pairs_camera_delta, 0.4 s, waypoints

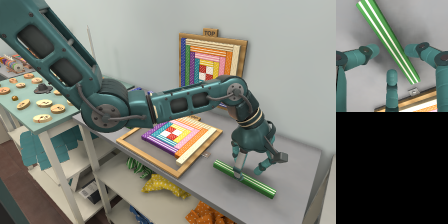R 212 155 570, 3 86 51, -98 -8 20, 43, tips 0 -30 153, 26 15 152, -26 15 152. Base. Camera 472, -3 -86 -52

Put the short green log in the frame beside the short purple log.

position x=+0 y=+14 z=+10 rotation rx=+0.2 ry=-0.4 rz=+0.1 grip=-10 thumb thumb_x=+0 thumb_y=+6 thumb_z=+0 index index_x=-4 index_y=-3 index_z=+0 middle middle_x=+4 middle_y=-2 middle_z=+0 | base forward=+0 left=+0 turn_left=+0.0
